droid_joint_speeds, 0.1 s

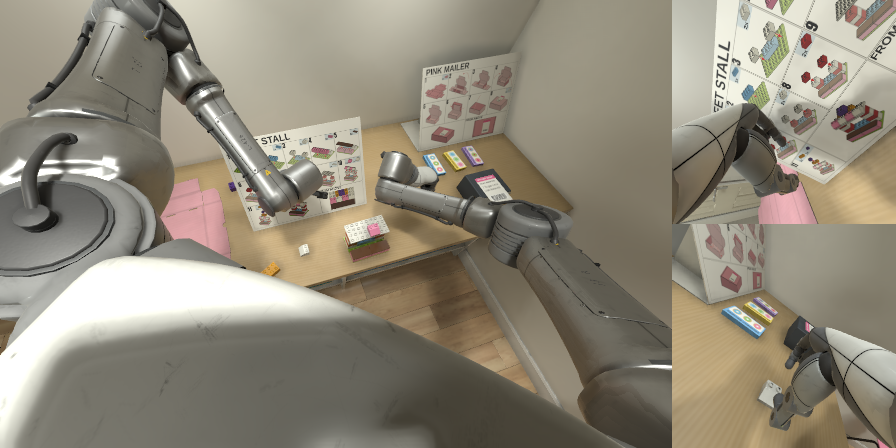R joints 61 10 -89 65 28 -95 130, 700 -41 54, 13 -15 -98, 63 -75 20, 27, tips 15 21 122, 17 80 123, 7 47 80, -11 43 72. L joints 82 59 -131 138 50 -99 140, 400 382 142, -37 42 -83, -74 -67 -1, 30, tips 13 -19 134, 16 -83 136, 7 -47 80, -11 -44 71. Torso joints 821. Base. Head 24 61. Camera 116 29 721, 44 19 -88, 41 -91 0

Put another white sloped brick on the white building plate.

[-0.06, -0.08, -0.05, -0.20, -0.04, 0.14, 0.00, 0.74, 0.000, 0.000, 0.000, 0.000, 0.000, 0.000, 0.000, 0.000, 0.000, 0.000, 0.000, 0.000, 0.00, 0.00, 0.00, 0.00, 0.00, 0.00, 0.00, 0.71, 0.000, 0.000, 0.000, 0.000, 0.000, 0.000, 0.000, 0.000, 0.000, 0.000, 0.000, 0.000, 0.000, 0.000, 0.000, 0.00, 0.00, 0.00]
